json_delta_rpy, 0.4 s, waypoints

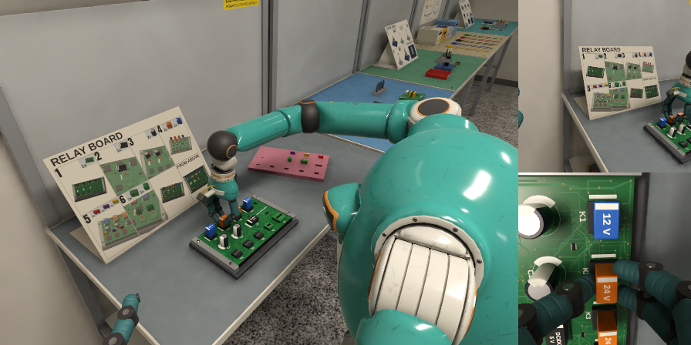R 473 -5 62, 7 -1 -100, 98 -16 7, 10, tips 0 -13 145, 12 15 146, -12 14 146. L 349 479 325, 76 -64 -7, -64 -77 6, 126, tips 0 75 145, 12 -74 147, -12 -74 147. Base. Camera 61 555 664, 40 -74 -55, -88 -47 -1

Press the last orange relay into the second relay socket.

{"right": {"position": {"x": -0.1, "y": 0.1, "z": -0.4}, "grip": 0.13, "thumb": {"thumb_x": 0.0, "thumb_y": -3.0, "thumb_z": 0.2}, "index": {"index_x": 0.0, "index_y": 2.5, "index_z": 0.3}, "middle": {"middle_x": 0.0, "middle_y": 2.6, "middle_z": 0.2}}, "left": {"position": {"x": -0.1, "y": 0.0, "z": 1.0}, "rotation": {"roll": 0.0, "pitch": -0.1, "yaw": 0.0}}, "base": {"forward": -0.2, "left": -0.2, "turn_left": 0.0}}
